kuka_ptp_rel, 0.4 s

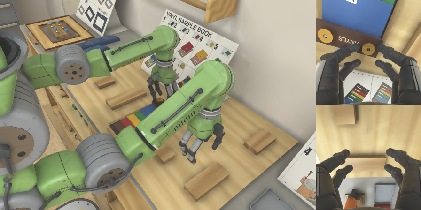R joints 4 -15 84 50 105 165 100, 493 -231 884, 0 0 -100, 100 2 0, 71, tips 18 -43 147, 18 43 147, -18 43 146, -18 -43 146. L joints -15 13 67 23 47 -130 -12, 580 69 838, 0 1 -100, -28 96 1, 33, tips 19 24 147, 18 -25 147, -18 -24 146, -18 23 146. Torso joints 625. Base. Camera 120 -510 1447, 45 60 -66, 81 -59 2

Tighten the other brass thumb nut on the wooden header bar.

R: PTP_REL {A1 0.00, A2 0.04, A3 -0.38, A4 0.31, A5 0.12, A6 -0.13, A7 0.12}
R: GRIP(70.8)
L: PTP_REL {A1 0.93, A2 -3.93, A3 6.42, A4 -3.70, A5 -0.86, A6 1.83, A7 45.50}
L: GRIP(32.7)
SET_torso({t1 1.2})
